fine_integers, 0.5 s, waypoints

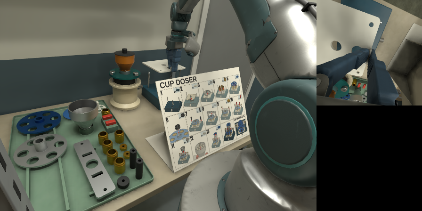R 670 -273 196, -2 0 -100, -100 -4 2, 3. Base. Camera 1 275 483, 70 -50 -50, -54 -84 8
67042,-27302,19583,22520,-21729,-249,326,0,0,0

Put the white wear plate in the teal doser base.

68302,-27316,18345,22150,-22150,-54,0,58,-27,-2
